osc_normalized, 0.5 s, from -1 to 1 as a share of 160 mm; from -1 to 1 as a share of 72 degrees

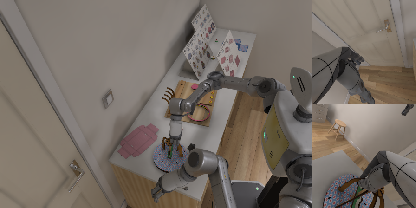R 549 -131 168, 2 10 -100, 9 99 10, 0, tips 17 41 134, 18 59 136, 7 49 68, -11 46 60. L 569 249 414, 0 0 -100, -96 -29 0, 104, tips 9 10 133, 25 -112 135, 6 -113 135, -11 -113 131. Base. Camera 531 625 1310, 11 -68 -73, -99 -8 -7

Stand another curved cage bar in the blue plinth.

[0.000, 0.000, 0.000, 0.000, 0.000, 0.000, 0.85, -0.009, -0.054, 0.001, -0.008, 0.059, -0.002, 0.000, -0.003, 0.040, 0.000, -0.007, 0.038, 0.000, 0.000, 0.000, 0.000, 0.000, 0.000, -1.00, 0.000, 0.000, 0.000, 0.000, 0.000, 0.000, 0.000, 0.000, 0.000, 0.000, 0.000, 0.000, 0.000, 0.000, 0.000]
